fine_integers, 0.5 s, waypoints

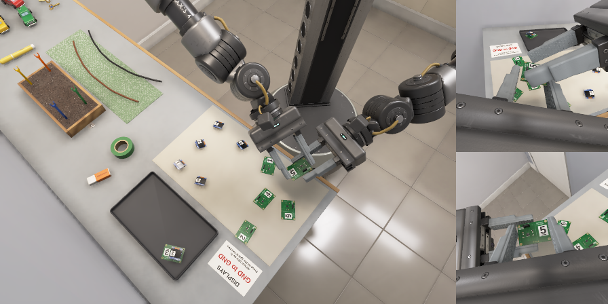R 593 -286 967, 71 46 -54, 39 -89 -26, 49. L 592 -272 950, 39 -85 -36, -92 -37 -12, 39. Camera 845 -427 1556, -45 -1 -89, 5 100 -4
59304,-28589,96656,-24188,-3329,-12105,4874,59161,-27155,95008,17860,-13107,13323,3854

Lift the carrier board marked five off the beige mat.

59293,-28617,96633,-24190,-3329,-12099,6074,59139,-27165,95082,17789,-13130,13401,2461
